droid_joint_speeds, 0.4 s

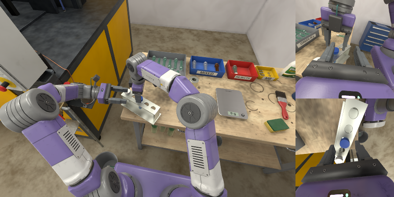R joints -28 55 21 64 147 -79 140, 472 138 152, 2 1 -100, -100 -5 -2, 62. L joints 33 24 2 105 55 85 44, 426 202 193, 17 -97 -17, -98 -18 0, 60. Torso joints 218. Camera 42 14 747, 57 10 -81, 18 -98 0

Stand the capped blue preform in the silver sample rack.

[0.09, -0.63, 0.05, 0.86, -0.13, 0.74, 0.26, 0.34, 0.00, 0.00, 0.00, -0.01, 0.00, 0.00, 0.00, 0.36, 0.000]
